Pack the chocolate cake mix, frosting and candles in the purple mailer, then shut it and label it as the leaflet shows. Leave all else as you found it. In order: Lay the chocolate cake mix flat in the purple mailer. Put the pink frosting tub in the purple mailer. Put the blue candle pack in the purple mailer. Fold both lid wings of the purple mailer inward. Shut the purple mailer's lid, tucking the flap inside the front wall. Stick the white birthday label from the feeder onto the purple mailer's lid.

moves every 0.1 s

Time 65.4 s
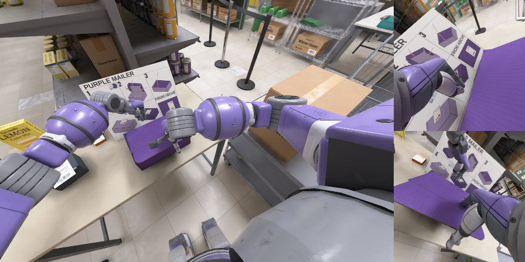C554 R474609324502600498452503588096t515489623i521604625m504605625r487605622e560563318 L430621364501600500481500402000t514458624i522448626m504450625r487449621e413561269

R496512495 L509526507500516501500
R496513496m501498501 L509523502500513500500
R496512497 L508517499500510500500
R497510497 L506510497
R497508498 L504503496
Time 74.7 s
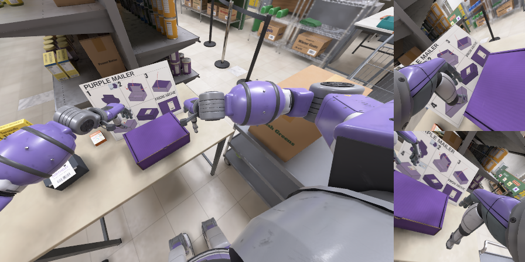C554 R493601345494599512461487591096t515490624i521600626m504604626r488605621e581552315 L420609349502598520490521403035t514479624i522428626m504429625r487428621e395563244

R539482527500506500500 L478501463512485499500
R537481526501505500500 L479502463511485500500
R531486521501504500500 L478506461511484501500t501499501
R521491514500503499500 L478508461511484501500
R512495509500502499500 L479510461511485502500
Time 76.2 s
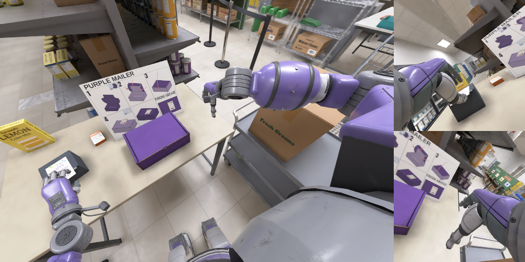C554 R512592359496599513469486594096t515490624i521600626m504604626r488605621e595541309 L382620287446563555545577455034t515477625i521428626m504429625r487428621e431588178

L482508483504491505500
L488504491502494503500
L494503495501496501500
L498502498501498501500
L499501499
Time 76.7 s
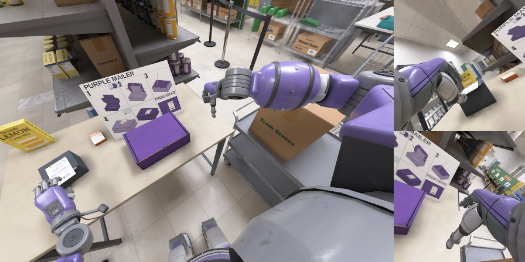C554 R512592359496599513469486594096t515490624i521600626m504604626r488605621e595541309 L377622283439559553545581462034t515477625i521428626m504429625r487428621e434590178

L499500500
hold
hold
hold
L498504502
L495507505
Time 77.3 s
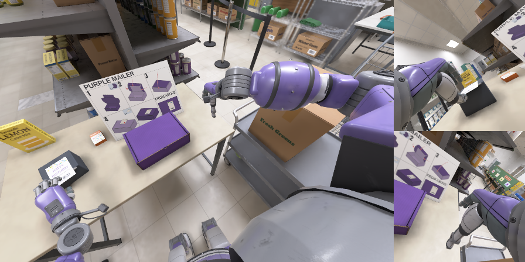C554 R512592359496599513469486594096t515490624i521600626m504604626r488605621e595541309 L376623283439559553545581462034t515477625i521428626m504429625r487428621e433590179

L493510507
L491512509
L490511509
L491508508
L492504508
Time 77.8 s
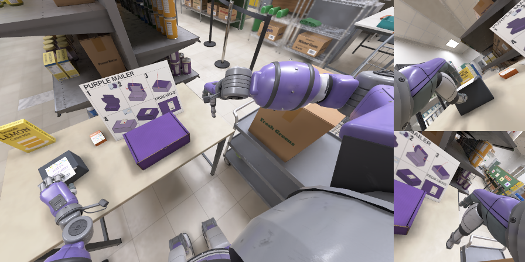C554 R512592359496599513469486594096t515490624i521600626m504604626r488605621e595541309 L372628288439559553545581462034t515477625i521428626m504429625r487428621e431592185

L492501508
L492500506
L494500504t500496500i500505500m500503500r500502500
L497500502t500494500i500507500m500505500r500505500
L500499501t500494500i500507500m500505500
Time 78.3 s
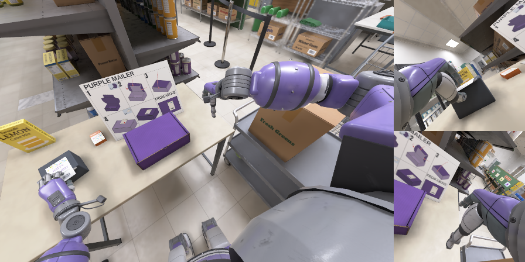C554 R512592359496599513469486594096t515490624i521600626m504604626r488605621e595541309 L369628290439559553545581462025t515473625i521434626m504432625r487431621e429593188

L500498500t500494500i500507500m500505500r500505500
L500498500t500495500i500507500m500505500r500505500
L499498501t500495500i500507500m500505500r500505500
Lt500495500i500508500m500506500r500505500
L499498501t500495500i500508500m500506500r500505500
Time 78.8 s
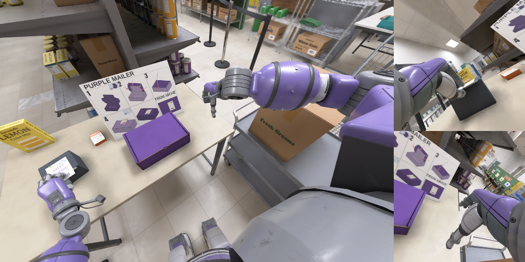C554 R512592359496599513469486594096t515490624i521600626m504604626r488605621e595541309 L368627291439559553545581462008t515465625i522444626m504441626r487439621e429593188

Lt500494500i499507499m500506500r500505500
L499497500t500494500m500506500r500505500
L499497501t500499499m500506499r500505500
L499497501t500496498i500506498m501501499r500508500
L499497501t500490496i500509497m501500499r501509500
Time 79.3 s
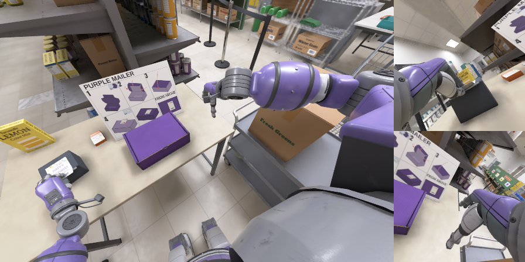C554 R512592359496599513469486594096t515490624i521600626m504604626r488605621e595541309 L368625291439559553545581462000t515462624i521449626m504447625r487448622e429593188

L499497501t501484494i499510496m501501498
L500497500r501503499
L500497500m500502499r501504498
L500499500i499510496
Lt502487496r500502499
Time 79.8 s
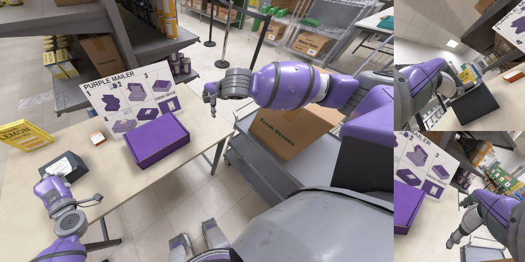C554 R512592359496599513469486594096t515490624i521600626m504604626r488605621e595541309 L368624291439559553545581462000t515460624i521449626m504448624r488451622e429592188

hold
hold
L500497500
L500493500
L500489500
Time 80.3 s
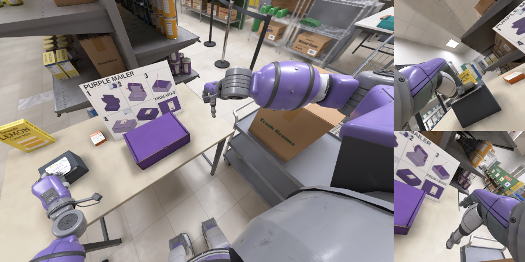C554 R512592359496599513469486594096t515490624i521600626m504604626r488605621e595541309 L368622291439559553545581462000t515459624i521449626m504448624r488452621e429592188

L501486499
L502480498
L502474498
L504468497t502489496m500504498r500501500
L505464496
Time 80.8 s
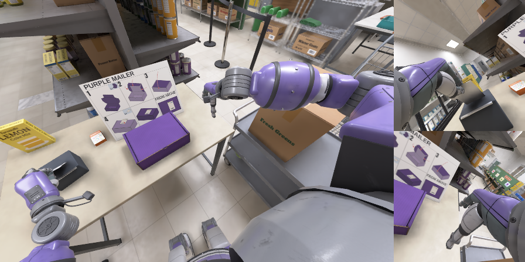C554 R512592359496599513469486594096t515490624i521600626m504604626r488605621e595541309 L369608290439559553545581462000t515459624i521449626m504447624r488453621e429591184

L508463499e487489489
L512464504499501500500e485490494
L520467513499502500500e488496504
L528470521499502499500e490502514
L533471526498503498500
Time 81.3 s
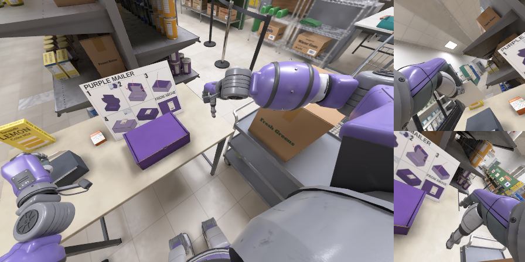C554 R512592359496599513469486594096t515490624i521600626m504604626r488605621e595541309 L380590297441561553545579459000t515459624i521449626m504447624r488453621e422588184

L534472528498503498500
L536475528498503499500
L537479528499503499500
L537486527499503499500e508512536
L538492527499504499500e511511535
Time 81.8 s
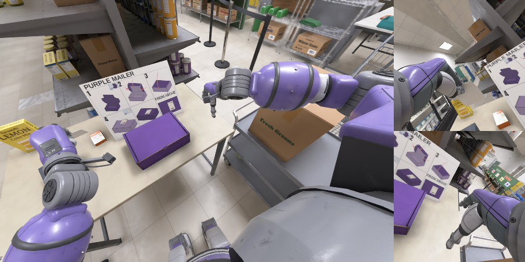C554 R512592359496599513469486594096t515490624i521600626m504604626r488605621e595541309 L400580312445564554544577454000t515459624i521449626m504447624r488454621e424594202

L539498527499504499500e518511532
L540503526500503499500e523511529
L541509525500503500500e525509525
L542515525500504500500e526508521
L542517526500504500500e524505520
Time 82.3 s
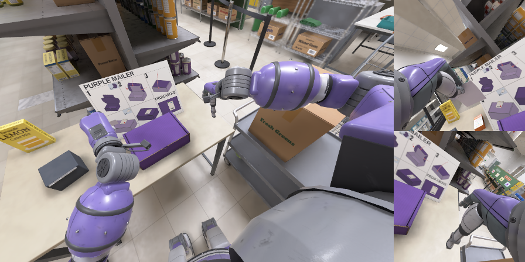C554 R512592359496599513469486594096t515490624i521600626m504604626r488605621e595541309 L422584326449564557542576451000t515459624i521449626m504447624r488454621e436600217

L544519526500504499500e512501523
L543518525500504499500e497496527
L542519525500504500500e494494531
L541518525500503500500t501489496i500509496m500505497r500501500e507496529
L541518524500503499500e519498524
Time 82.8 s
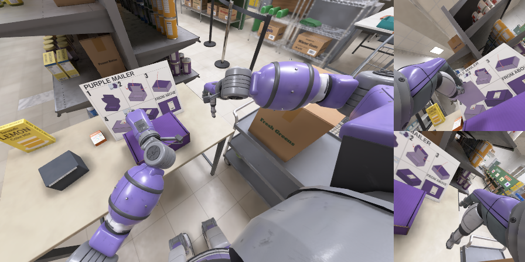C554 R512592359496599513469486594096t515490624i521600626m504604626r488605621e595541309 L445594340453564560539576449000t515460624i522449626m504448624r488454621e440598232

L534514519500503499500
L523510513
L513506507500502500500
L507503504
hold
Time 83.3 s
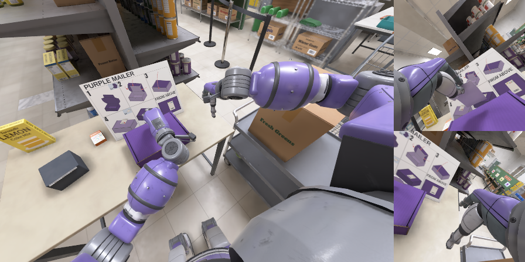C554 R512592359496599513469486594096t515490624i521600626m504604626r488605621e595541309 L455598345455564562538577448000t515460624i522450625m504448624r488454621e447598238

hold
L500500500
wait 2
L500504500
L500508500
L500512500
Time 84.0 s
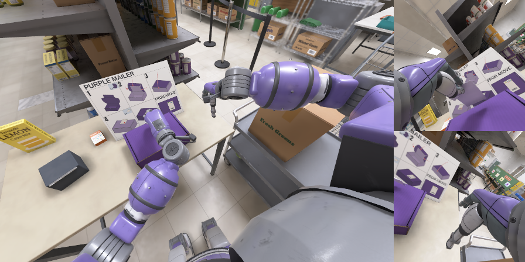C554 R512592359496599513469486594096t515490624i521600626m504604626r488605621e595541309 L455600345455564562538576448000t515460624i522450625m504448624r488454621e447598238

L500513499
L501514498
L502514497501499499500
L504513495
L506512493500500500500
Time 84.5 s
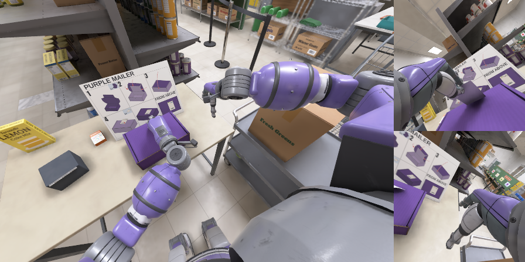C554 R512592359496599513469486594096t515490624i521600626m504604626r488605621e595541309 L456607343455564562539577449000t515460624i522450625m504448624r488454621e448599236

L506511492
L505511492
L505512493
L504512494
L504512495
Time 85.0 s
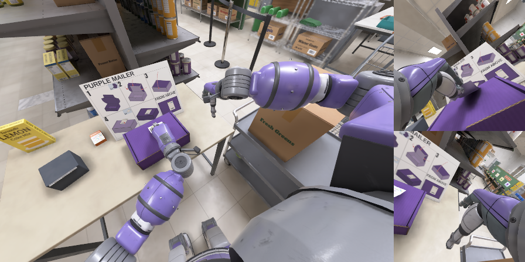C554 R512592359496599513469486594096t515490624i521600626m504604626r488605621e595541309 L459614340455564562538577448000t515460624i522450625m504448624r488454621e450600233

L503512496t502489496i498509497m501506497
L502512497
L502511497e498500501
L502509498
L500507499499500499500t502491497i499506498m500503498
